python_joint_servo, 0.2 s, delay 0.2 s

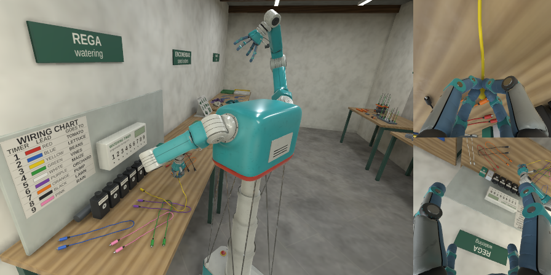R joints 132 64 -42 90 114 -115 -26, 287 -184 817, 57 28 -77, -26 95 15, 126, tips 0 -73 123, 72 0 123, 0 72 123, -72 0 123. L joints 42 42 -69 101 45 -69 2, 423 181 61, 22 -10 -97, -38 91 -18, 8, tips 0 8 120, 7 0 121, 0 -13 123, -14 0 124. Torso joints 606. Base. Camera -511 839 777, 67 -64 -36, -68 -73 5
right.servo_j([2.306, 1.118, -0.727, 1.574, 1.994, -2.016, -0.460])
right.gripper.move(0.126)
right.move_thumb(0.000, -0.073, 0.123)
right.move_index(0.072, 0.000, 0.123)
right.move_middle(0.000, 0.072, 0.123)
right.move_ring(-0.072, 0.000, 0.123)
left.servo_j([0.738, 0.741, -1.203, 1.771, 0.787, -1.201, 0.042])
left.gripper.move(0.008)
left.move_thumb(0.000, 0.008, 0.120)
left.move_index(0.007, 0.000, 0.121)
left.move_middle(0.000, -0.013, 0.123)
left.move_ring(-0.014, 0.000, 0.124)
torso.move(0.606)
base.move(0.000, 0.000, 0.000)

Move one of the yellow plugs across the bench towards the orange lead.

right.servo_j([2.309, 1.116, -0.728, 1.570, 1.993, -2.017, -0.461])
left.servo_j([0.728, 0.599, -1.298, 1.695, 0.697, -1.159, 0.038])
left.gripper.move(0.000)
left.move_thumb(0.000, -0.002, 0.114)
left.move_index(-0.014, 0.000, 0.107)
left.move_middle(0.000, 0.012, 0.106)
left.move_ring(0.012, 0.000, 0.107)
torso.move(0.605)
base.move(0.000, 0.000, 0.001)
